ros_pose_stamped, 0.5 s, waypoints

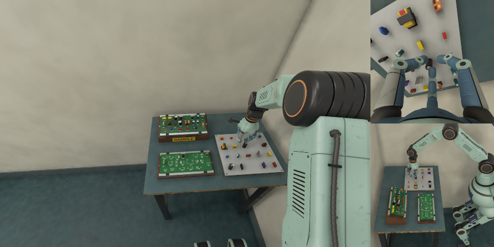R 515 -134 54, 0 1 -100, 63 -77 -1, 22, tips 0 -19 146, 17 10 146, -16 10 146. Base. Camera 55 204 685, 68 -5 -73, -7 -100 0
pose: {position: {x: 0.5147, y: -0.1336, z: 0.0538}, orientation: {x: -0.942, y: -0.336, z: -0.001, w: 0.004}}
gripper: {position: 0.0216}
thumb: {thumb_x: 0.0000, thumb_y: -0.0185, thumb_z: 0.1463}
index: {index_x: 0.0167, index_y: 0.0096, index_z: 0.1463}
middle: {middle_x: -0.0160, middle_y: 0.0096, middle_z: 0.1459}
base: {forward: 0.0000, left: 0.0000, turn_left: 0.000}

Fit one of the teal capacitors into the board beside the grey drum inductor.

pose: {position: {x: 0.5542, y: -0.2565, z: 0.0478}, orientation: {x: -0.989, y: -0.148, z: -0.003, w: 0.001}}
gripper: {position: 0.0217}
thumb: {thumb_x: 0.0000, thumb_y: -0.0181, thumb_z: 0.1463}
index: {index_x: 0.0167, index_y: 0.0097, index_z: 0.1463}
middle: {middle_x: -0.0161, middle_y: 0.0097, middle_z: 0.1459}
base: {forward: -0.0001, left: 0.0001, turn_left: 0.000}
